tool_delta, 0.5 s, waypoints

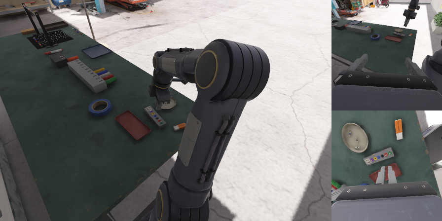R -32 496 528, -14 99 9, 27 13 -95, 8. L -409 393 116, 34 40 85, 91 10 -41, 110. Camera 630, 0 70 71, 100 0 0

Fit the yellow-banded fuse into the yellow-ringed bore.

R514494568491558463501 L500500500500500500500
